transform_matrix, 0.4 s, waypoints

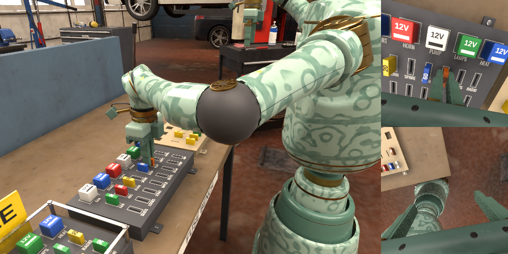R 331 -241 300, 0 0 -100, 0 -100 0, 110. L 487 346 57, 0 0 -100, 0 -100 0, 8. Base. Camera 172 838 427, 33 -84 -43, -93 -36 -1
right matrix: 1.000 0.000 -0.002 0.331 0.000 -1.000 0.000 -0.241 -0.002 0.000 -1.000 0.300; gripper: 0.110
left matrix: 1.000 0.000 0.000 0.487 0.000 -1.000 0.003 0.346 0.000 -0.003 -1.000 0.057; gripper: 0.008
base: 0.000 0.000 0.000

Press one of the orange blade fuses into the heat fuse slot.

right matrix: 1.000 0.000 -0.001 0.331 0.000 -1.000 0.000 -0.241 -0.001 0.000 -1.000 0.300
left matrix: 1.000 0.002 0.000 0.487 0.002 -1.000 0.002 0.346 0.000 -0.002 -1.000 0.058; gripper: 0.023
